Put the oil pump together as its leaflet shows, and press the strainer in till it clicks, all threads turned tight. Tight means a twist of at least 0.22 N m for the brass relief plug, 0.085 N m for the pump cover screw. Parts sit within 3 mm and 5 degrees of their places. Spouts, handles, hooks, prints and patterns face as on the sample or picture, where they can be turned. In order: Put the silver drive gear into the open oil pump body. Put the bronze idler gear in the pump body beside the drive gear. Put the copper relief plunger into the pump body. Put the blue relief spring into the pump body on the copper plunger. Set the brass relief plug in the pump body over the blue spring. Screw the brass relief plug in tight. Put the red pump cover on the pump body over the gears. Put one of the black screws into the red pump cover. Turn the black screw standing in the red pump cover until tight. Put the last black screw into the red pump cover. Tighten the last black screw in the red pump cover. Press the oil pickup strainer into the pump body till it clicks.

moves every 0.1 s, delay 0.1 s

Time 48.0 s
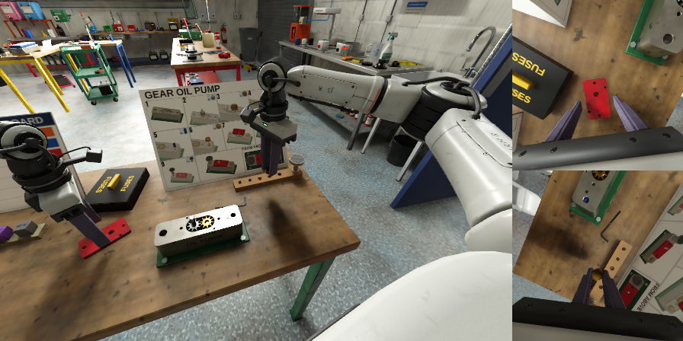C541 R510593353500600500436500577023e578533322 L402607312500600500570500429076e394517241

R477500468500482500500e488497503
R477500468499482500500e486496503
R478500468499482500500
R478500468500482500500
R478500468500482501500
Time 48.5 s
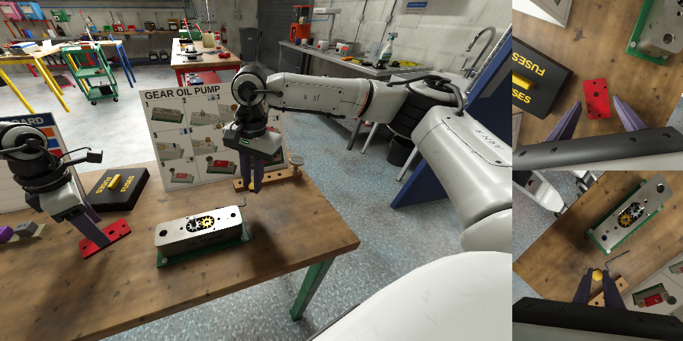C541 R497593335500600500413500549023e571532323 L402607312500600500570500429076e394517241

R479501471499483501500
R482503475499486500500
R487505482500491500500
R492505488500495500500
R496503494
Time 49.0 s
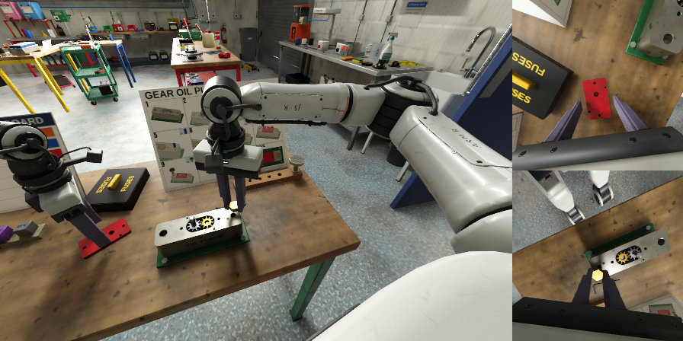C541 R487594320500600500403500523023e562532325 L402607312500600500570500429076e394517241

hold
hold
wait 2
R501501500
R501503500
R501504500
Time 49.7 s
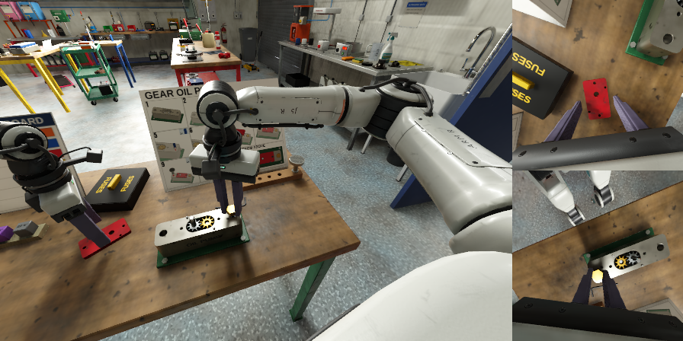C541 R486595319500600500402500521023e561533325 L402607312500600500570500429076e394517241

R500504501
R500503500
R500503500
hold
R500501500
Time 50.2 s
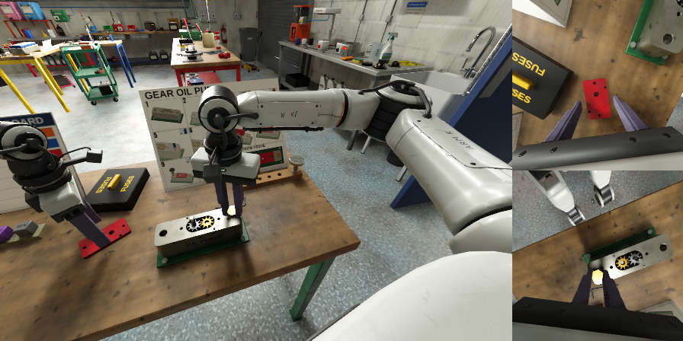C541 R486597319500600500402500522023e561534325 L402607312500600500570500429076e394517241

hold
hold
R500500501500522500500
R500500501500545500500
R500500501500553500500e502496500
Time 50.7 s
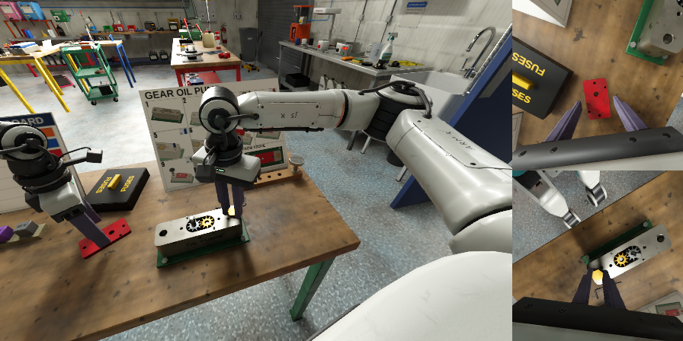C541 R486597319500600500410500544023e561534325 L402607312500600500570500429076e394517241

R500500501500553500500
R500500501500553500500
R500500501500554500500
R501500501500554500500
R501500500500553500500e500494499
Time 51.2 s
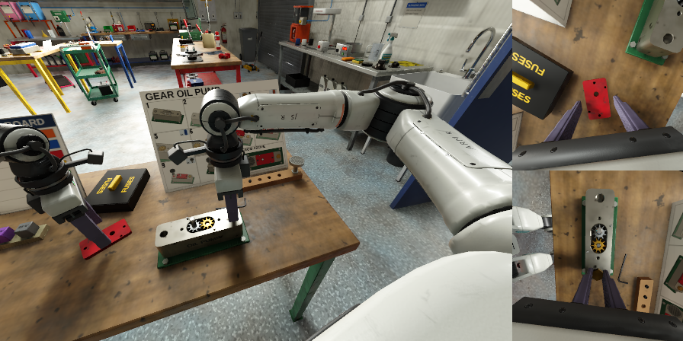C540 R486599327500600500492500600023e561534332 L402609321500600500569500428076e393518250

R501500500500553500500
R500500500500554500500
R500500500500554500500
R500500500500553500500
R500500500500553500500
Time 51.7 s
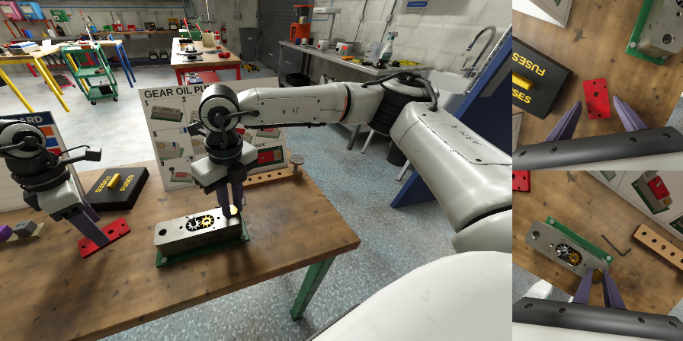C541 R486597319500600500581500559023e561530325 L402606312500600500570500429076e394516241

R500500500500553500500
R500500500500553500500
R500500500500553500500
R500500500500553500500e501496500
R500500500500553500500
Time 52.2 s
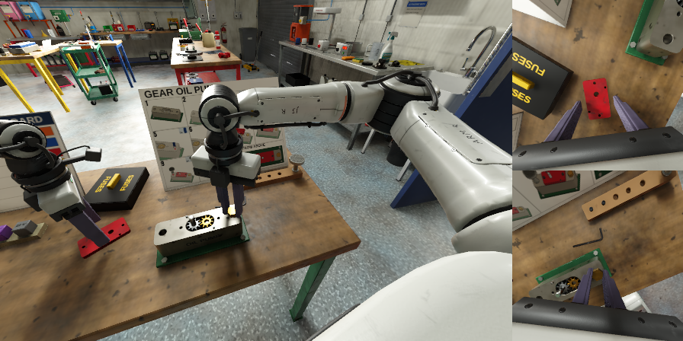C541 R486597319500600500593500463023e561530325 L402606312500600500570500429076e394516241

R500500500500554500500
R499500500500550500513
R499500500500531500500
R499500500500512501500
hold
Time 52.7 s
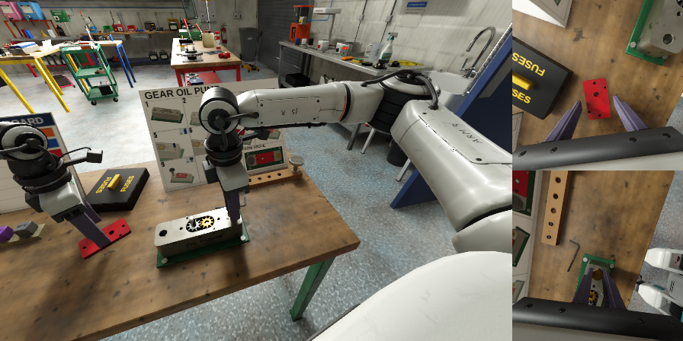C541 R486598319500600500538500408023e561529324 L402607312500600500570500429076e394517241

hold
hold
hold
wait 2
R500500500500477500500e501498500
R500500500500455500500
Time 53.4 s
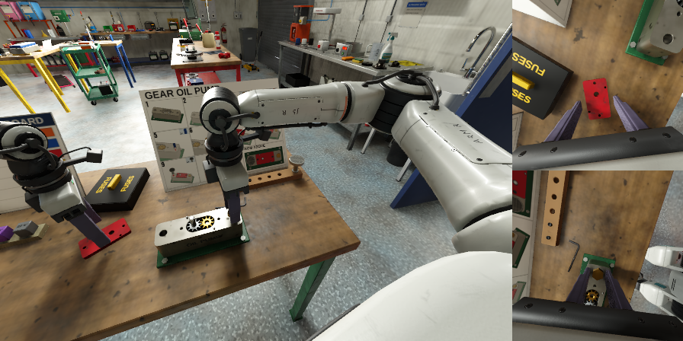C541 R486598319499600500542500409036e562529324 L402607312500600500570500429076e394517241

R500500500500449500500
R501500500500448500500
R500500500500447500500
R500500500501447500500
R500500500501448500500
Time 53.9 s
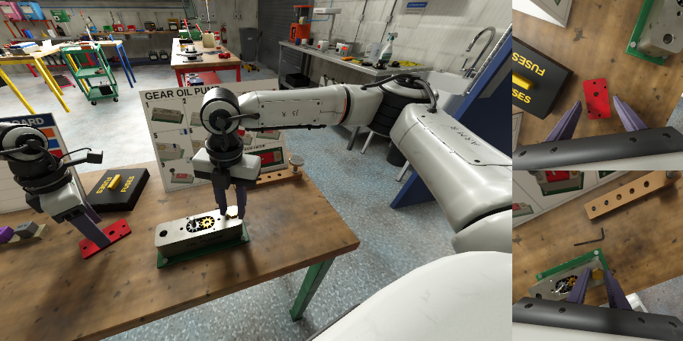C540 R486599327500600500599500485036e562532332 L402608321500600500569500428076e393518250

R500500500500448500500e501500500
R500500500500448500500
R500500500500448500500
R500500500500447500500
R500500501500447500500
